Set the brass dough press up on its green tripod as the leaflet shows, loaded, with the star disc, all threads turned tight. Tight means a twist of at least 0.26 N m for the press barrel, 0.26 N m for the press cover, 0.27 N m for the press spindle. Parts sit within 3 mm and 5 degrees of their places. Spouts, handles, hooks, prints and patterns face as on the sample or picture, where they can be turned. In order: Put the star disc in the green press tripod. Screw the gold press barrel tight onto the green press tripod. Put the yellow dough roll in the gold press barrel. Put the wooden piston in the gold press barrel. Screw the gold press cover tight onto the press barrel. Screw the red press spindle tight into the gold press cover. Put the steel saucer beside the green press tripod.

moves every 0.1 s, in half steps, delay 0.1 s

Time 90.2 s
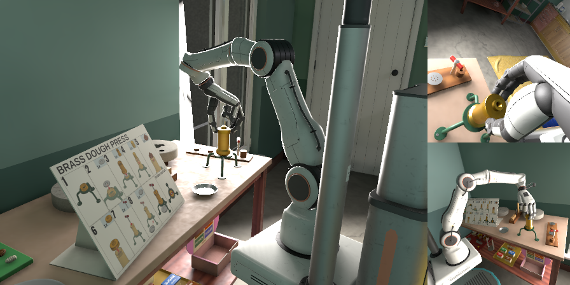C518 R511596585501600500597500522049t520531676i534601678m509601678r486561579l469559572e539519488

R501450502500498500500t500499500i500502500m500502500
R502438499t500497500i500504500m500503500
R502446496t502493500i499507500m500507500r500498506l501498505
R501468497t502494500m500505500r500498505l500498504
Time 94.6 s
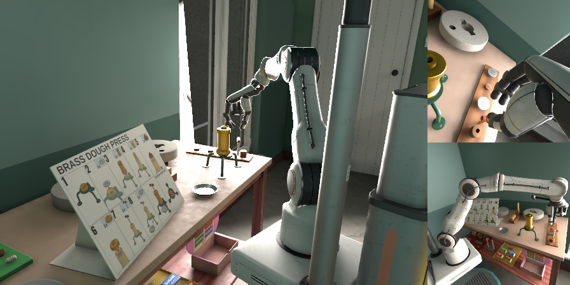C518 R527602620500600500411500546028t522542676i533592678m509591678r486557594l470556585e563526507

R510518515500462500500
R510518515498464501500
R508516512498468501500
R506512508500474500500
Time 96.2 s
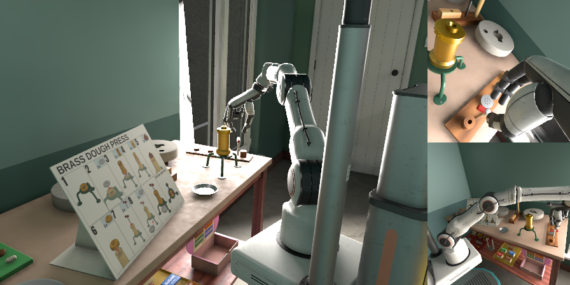C518 R530608626500600499400500507028t522542676i533592678m509591678r486557594l470556585e564546525

R499518496
R499538496
R499548498
R499542498
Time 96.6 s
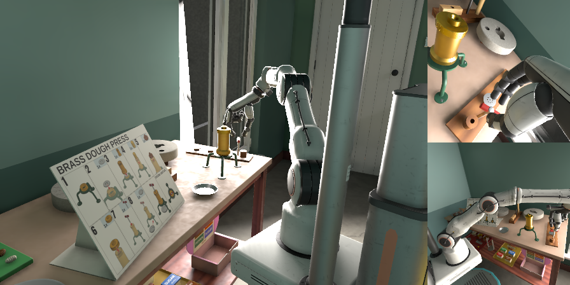C518 R530613625500600499400500507028t522542676i533592678m509591678r486557594l470556585e564546525

R501526497
hold
hold
hold
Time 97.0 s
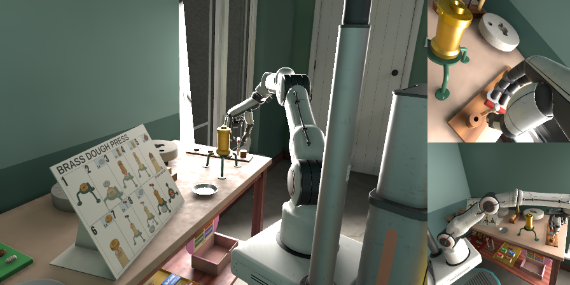C518 R530618625500600499400500507028t522542676i533592678m509591678r486557594l470556585e564546526

Rt500502500i500497500m500497500
Rt500505500i500495500m500494500
Ri500495500
Rt500504500i500495500m500494500
Rt500504500i500495500m500494500
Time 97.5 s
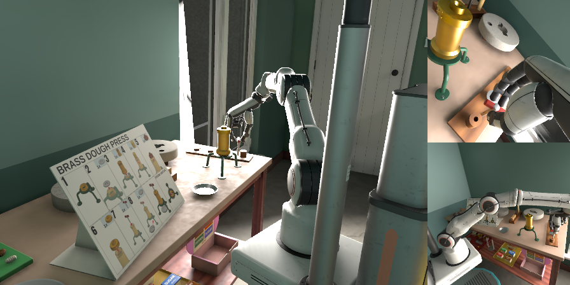C518 R530618625500600499400500507018t522546676i533587678m509585678r486557594l470556585e564546525

Ri500495500m500494500
Rt499504500i500494500m500494500
Rt499499500i500494500m500499499
Rt500506498i500497499m500496498r500500499l500500499
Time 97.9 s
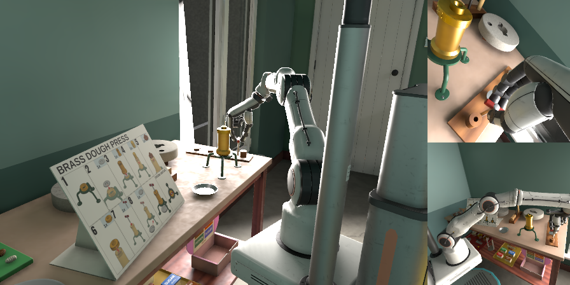C518 R530618625500600499400500507011t522548677i534581679m509580679r486557594l470556585e564546525

Rt502521493i498492496m500491495r500501496l500500497
Rt504534487i497488494m499484492r500500496l501500496
Rt504537485i497484493m499482491r500500496l501501496
R501494497i497483493r500500496l501501496
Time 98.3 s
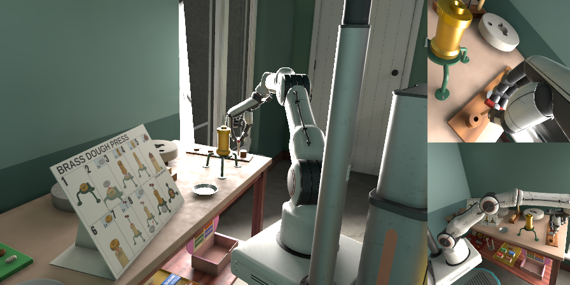C518 R530618625500600499400500507008t522551676i533580678m509579678r486557591l470556582e564546525

R501486497m498482491r500500496
R501474497r500501496l501501497
R501460497r500501496l501501497
R501450497
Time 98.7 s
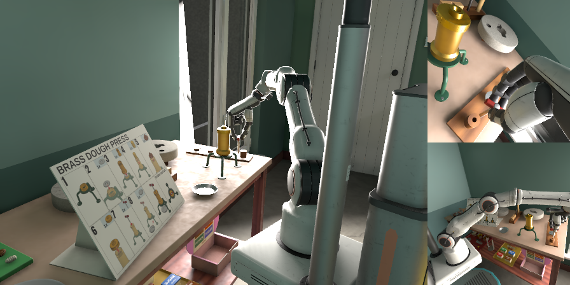C518 R530615625500600499400500507007t522551676i534580678m508579678r486557586l470557578e564546525

R499446498r500501496l500501497
R499452498
R499470496r500501497l500501497
Rr499502498l500501498
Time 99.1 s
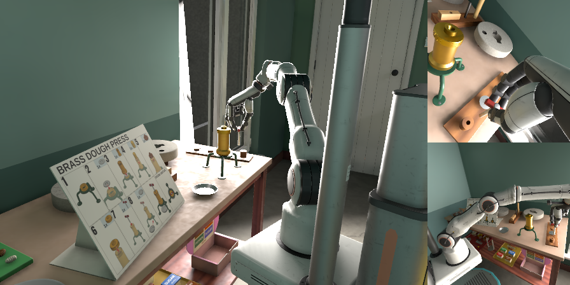C518 R530605626500600500400500507007t522551676i534580678m508579678r486558582l470559574e564546525

hold
hold
R493480486500508500500r500502499
R487460470500516500500
R480440453503524501500
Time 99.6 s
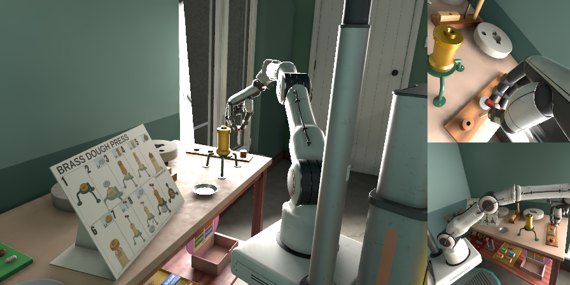C518 R529604625500600499400500510007t522551676i534580678m508579678r486560580l469560573e564543524

R479436447503528501500
R474430443503532501500
R472426441501532502500
R474422440501532502500
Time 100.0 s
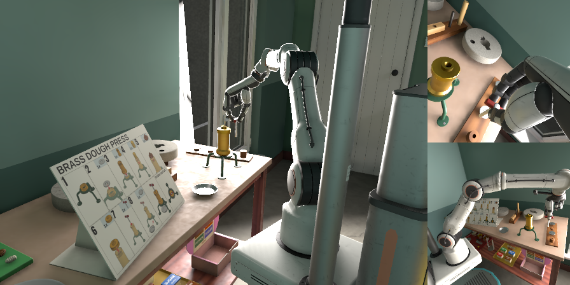C518 R525591614499600500405499530007t522551676i534580678m508579678r486561580l469560573e563525506

R476422444501532502500
R472424441501534502500
R473434439501532502500
R470450434503532501500
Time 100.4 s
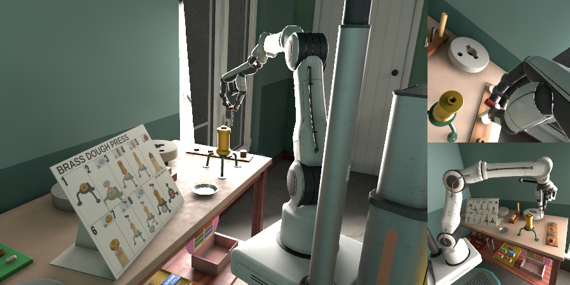C518 R519575602498600501415498553007t522551676i534580678m508579678r486561580l469560573e562513485

R470470431502532499500
R471490435500526500500
R477506448501520502500
R487510470
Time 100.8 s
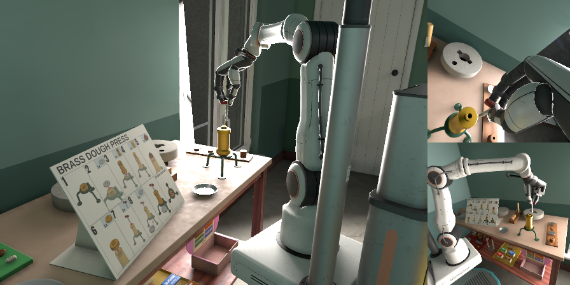C518 R513568588498600503429497571007t522551676i534580678m508579678r486561580l469560573e562507465

hold
R500498500497500499500
hold
R502498499500500500500
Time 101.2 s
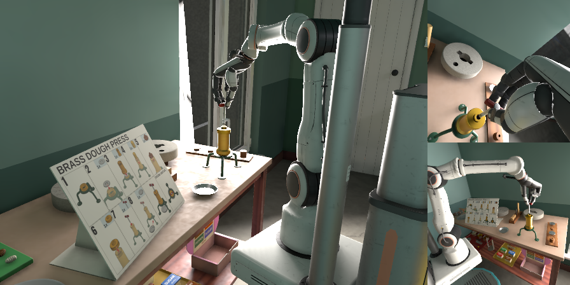C518 R511569584498600503433496574007t522551676i534580678m508579678r486561580l469560573e563507461

R502498499
hold
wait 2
R502500499
R502504499
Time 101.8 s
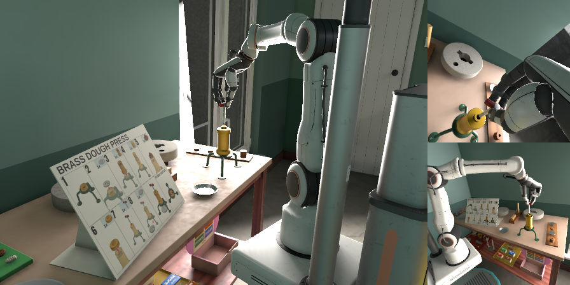C518 R511569585498600503433497574007t522551676i534580678m508579678r486561580l469560573e563507461

R499508498
R499508498
R502508499
R502510499
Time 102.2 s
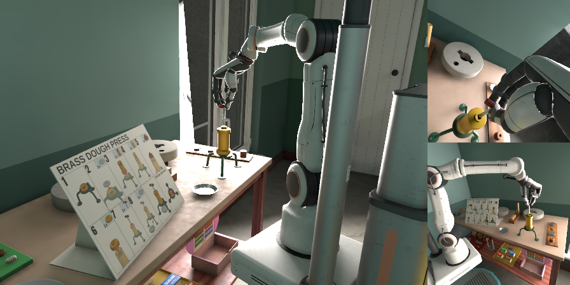C518 R511571585498600503433496574007t522551676i534580678m508579678r486561580l469560573e563507461

R501510497
R502498499
R501498497
hold
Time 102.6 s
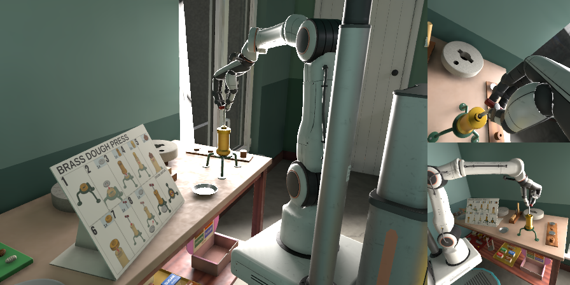C518 R511572585498600503433496574007t522551676i534580678m508579678r486561580l469560573e563507461

hold
hold
hold
R499500498500516500500
R499500498500532500500
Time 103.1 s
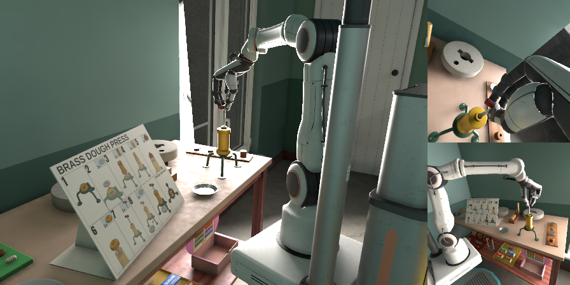C518 R511572585498600503434496575007t522551676i534580678m508579678r486561580l469560573e563507461

R501500497500538500500
R501500497500540500500
R499500498502540499500
R499500498502540499500
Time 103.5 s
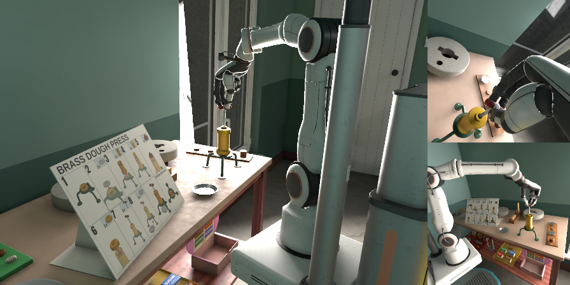C518 R511572585499600503458497591007t522551676i534580678m508579678r486561580l469560573e563506457

R501500497500538500500
R501500497500536500500
R499500498499522498500
R499500498501508497500t505534486i496482493
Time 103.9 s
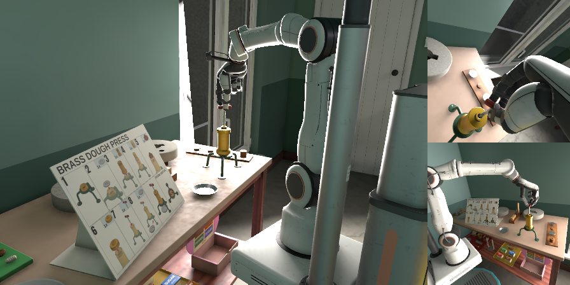C518 R511572585500600504483496599007t522551676i534580678m508579678r486561580l469560573e563506456

hold
R502500499500500500500
R502500499
hold
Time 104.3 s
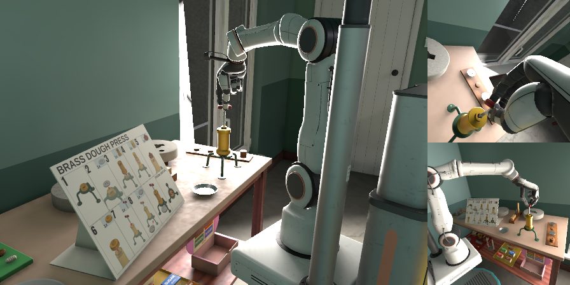C518 R511572585501600504485496599007t522551676i533580678m508579678r486561580l469560573e563506456

Rt504526490i498486494m500487493
R501500497500504500500t501509497i499495498m500495498
R501500497500508500500t500499500i500501500m500501500
R501500497500508500500t500499500m499501500
R501500497500508500500t500498500i500502500m499501500
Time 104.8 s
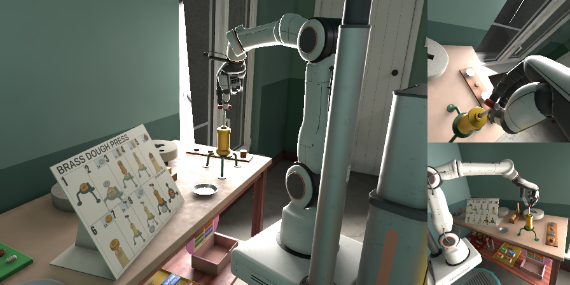C518 R511572585501600504487496599009t522550676i533581678m509580678r486561580l469560573e563506456

R500500500500508500500t500498500i500502500m500501500
R500500500500506500500t500494500i500506500m500506499r500499502l500499502
R501500502t500490500i500511500m500514499r500500505l500500504
R501498504497500499500t500485500i500515500m500518499r500497508l501497507
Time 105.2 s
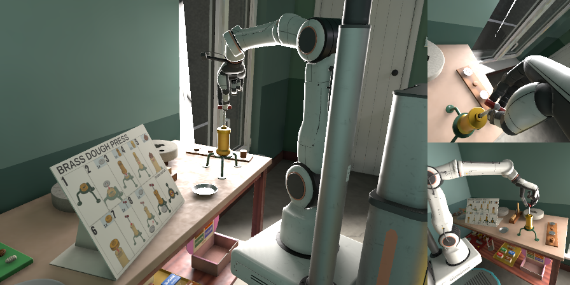C518 R511572585501600504493496600015t521547676i533584678m508583678r486561580l469559573e563506456

R500496507496496501500t500484500i500516500m501517500r500499504l502496506
R498496508496494501500t500490500r500496506l501497506
R498496508497494502500r500497505l501498504
R497498509497494502500m500501500l500500503
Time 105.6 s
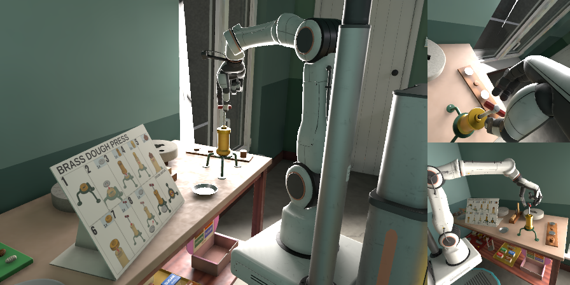C518 R511572586501600501491499600052t521530676i533602678m509603678r486558587l470555580e562507459

R483498511498494501500r500500503l500500502
R467498512500492500500r500501502l500501502
R465498519500490500500r500501502
R473500528500490500500
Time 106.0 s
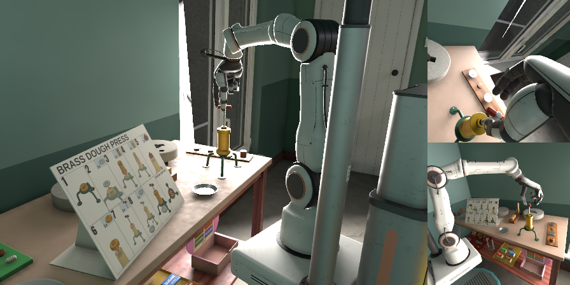C518 R506572589500600499485501599054t521529676i533604678m509604678r486557593l469555584e559507464

R487500535501492502500
R499500537501492502500
R515498536501490502500t500502500
R525500529501490502500t500502501
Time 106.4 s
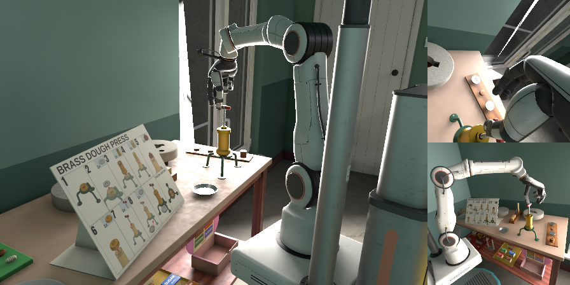C518 R503572595500600499479501598055t522527676i533604678m509604678r486557594l470556585e557509470

R533500516503492501500t499503501
R539500505503492501500
R538498489501490502500
R533500478500490500500t497499500
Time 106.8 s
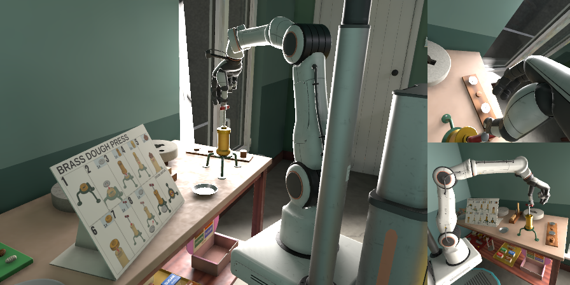C518 R509572600500600500472500596052t523531677i533604678m509604678r486557594l470556585e558509472

R523500465500490500500t497497500
R511500459500490500500
R498500458500492500500t499496500
R485500460500492500500t500496499
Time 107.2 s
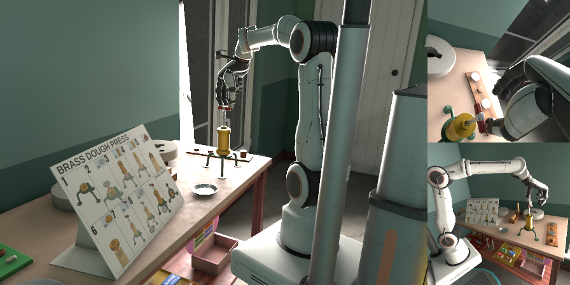C518 R514572594500600500465500594051t520531677i533604678m509604678r486557594l470556585e561508466

R470500467500490500500t501496499
R463500477499490498500t502497500
R460502491497490499500
R460500505498492501500t503500500
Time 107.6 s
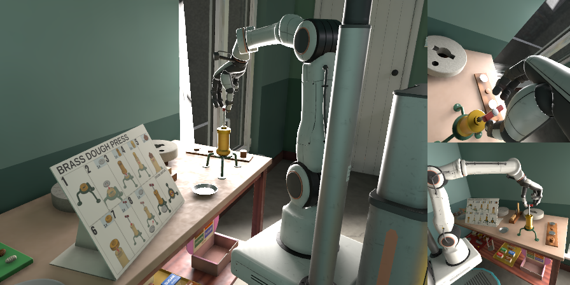C518 R508573587500600500458500591056t519527676i533604678m509604678r486557594l470556585e561507462

R463500517498492501500t503501500
R472500526500490500500t503502500
R485500534501490502500t502503500
R499500537501492502500t501504500
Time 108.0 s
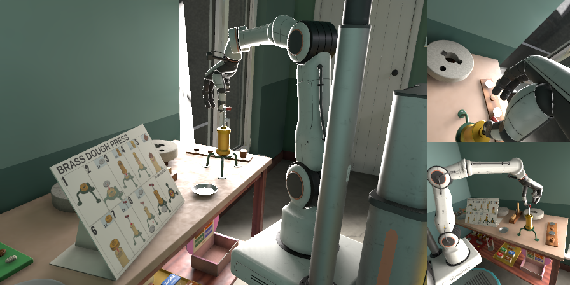C518 R501573590501600499452501588058t522525677i533604678m509604678r486557594l470556585e559508468

R514500534501492502500t500505500
R525500529501490502500
R534500518501490502500t499504500
R539500505501492502500t498502500
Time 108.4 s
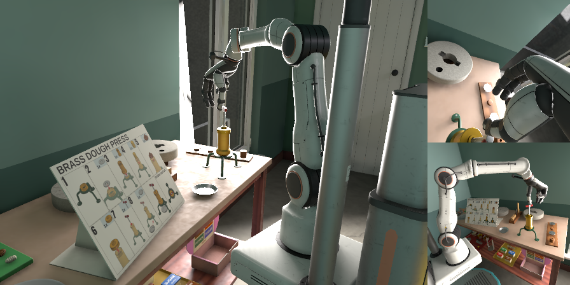C518 R502573598500600499446501584054t524529677i533604678m509604678r486557594l470556585e557510475

R538500489501492502500t497500500
R534500479500490500500t496498500
R520500484t497496500
hold
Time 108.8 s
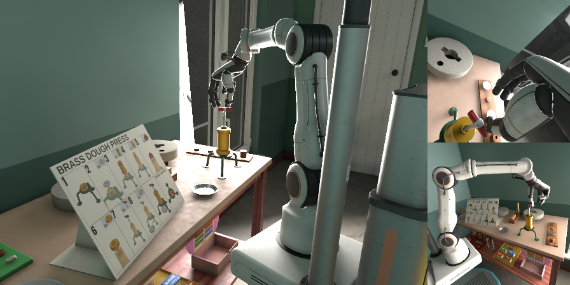C518 R510574597500600500440500580050t522533676i533604678m509604678r486557594l470556585e559509473

Rt499496500
Rt500496500
R501498494
R507498481t501497501
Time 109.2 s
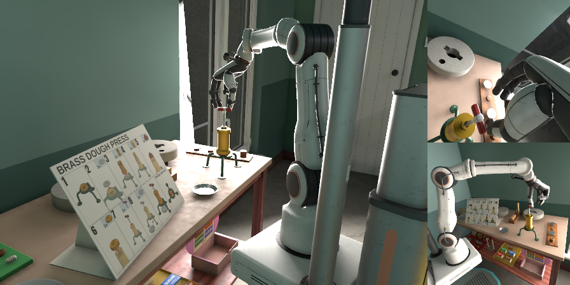C518 R510574596500600499440501580053t520530676i533604678m509604678r486557594l470556585e560509473

R508496466t501497501
R501496458
R489498459
R476500468t502499500
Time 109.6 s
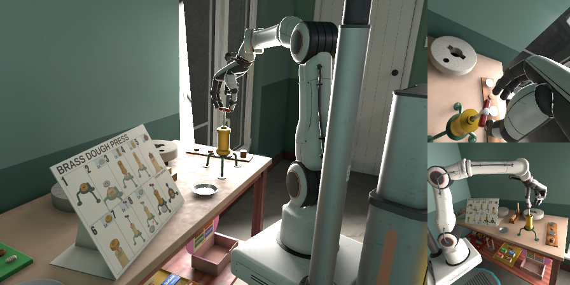C518 R511574590500600500440500580055t520528677i533604678m509604678r486557594l470556585e561507465

R467500479
R461502492t503500500
R462500504t503501500
R466500518t502502500
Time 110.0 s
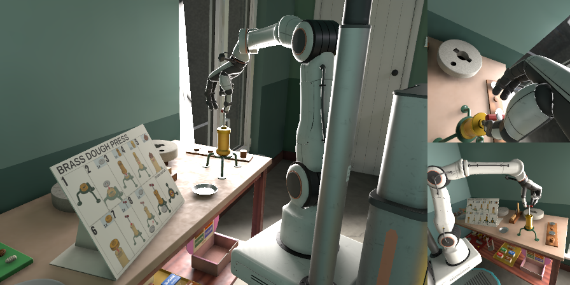C518 R505574586500600500440500580057t520526677i533604678m509604678r486557594l470556585e561507465

R474500530t502503499
R489502537t501504499
R500500539
R515498536t499504500
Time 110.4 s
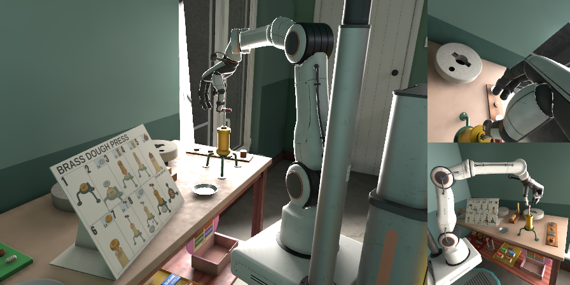C518 R499575592501600499440501580056t523527677i533604678m509604678r486557594l470556585e558509472

R527500530
R538500518t497503500
R542500505
R541498489t496499500
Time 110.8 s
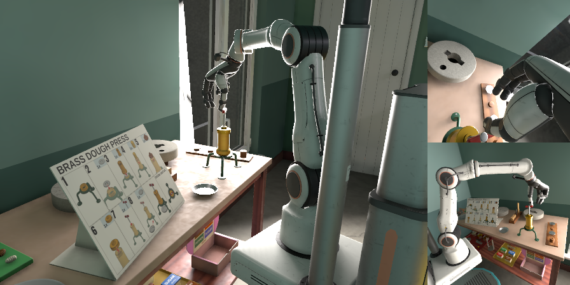C518 R504575598500600499440501580051t524531676i533604678m509604678r486557594l470556585e558510476

R535500477t497497500
R526502468t498496500
R515500461t499495500
R500500457
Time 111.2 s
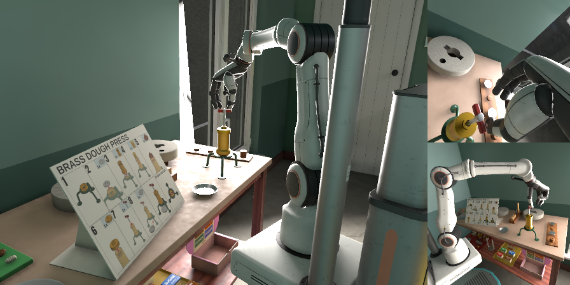C518 R511575594500600499440500580051t520531676i533604678m509604678r486557594l470556585e561508469

R485500460t501496501
R473500470
R465500480t502498501
R461500492t503500500
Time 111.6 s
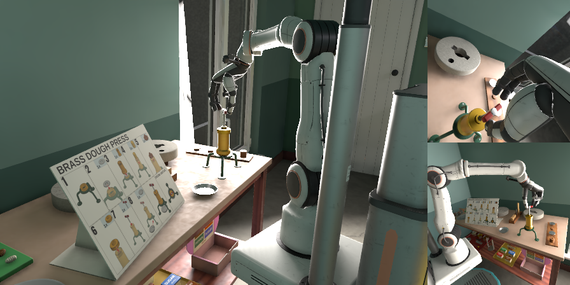C518 R509575587500600500440500580056t519527677i533604678m509604678r486557594l470556585e561507464

R461500507
R469500521t503502500
R479502529t503503500
R492500534t502504500
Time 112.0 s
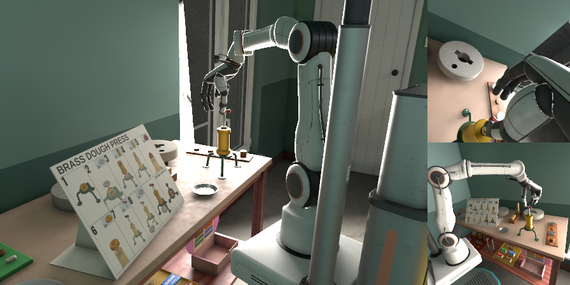C518 R501576588500600499440501580057t521525677i533604678m509604678r486557594l470556585e559508468

R505500535
R517500532t499505499
R527500525
R527498515t496504499
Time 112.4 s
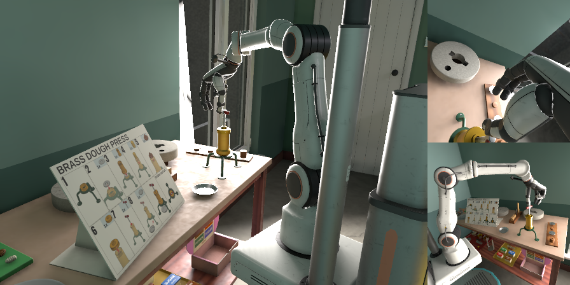C518 R500576595500600499440501580055t526527677i533604678m509604678r486557594l470556585e557510475

R524500510t491504499
Rt488503499
Rt485502500
Rt483501500
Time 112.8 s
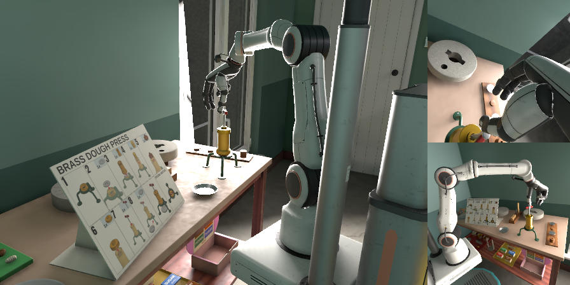C518 R503576597499600498441501581053t533530676i533604678m509604678r486557594l470556585e558510475

Rt481501500
R514500507t479501499
R521500505t477501498
R528500505t475501498
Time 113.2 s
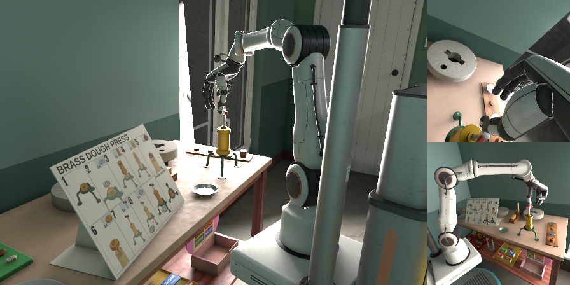C518 R503576597499600498442501581052t532530677i533604678m509604678r486557594l470556585e558510475

R531500503t473499498
R531500503t471497498
R531500506t468494498
Rt466491498
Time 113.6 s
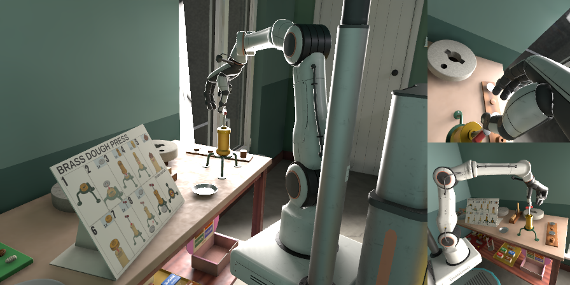C518 R504576596498600498442501582046t532537676i533604678m509604678r486557594l470556585e558509474

Rt465489498
Rt464487497
R524498510t464485497
R516496516t463483497
R506490520t462482497
